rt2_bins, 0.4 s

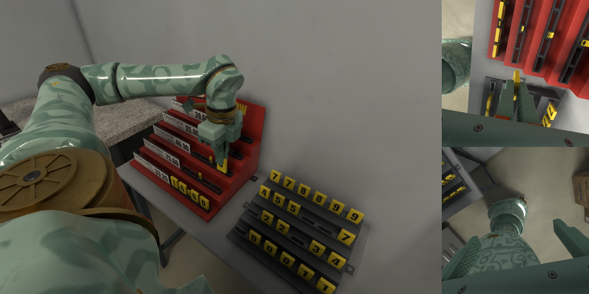R 313 -153 427, 0 0 -100, 0 -100 0, 110. L 354 418 186, 1 -1 -100, 96 30 1, 7. Base. Head 56 38. Camera 119 72 553, 44 65 -62, 83 -56 0

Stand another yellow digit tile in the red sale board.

0 128 128 128 128 128 128 0 104 198 109 128 128 128 255 128 128 128 128 128
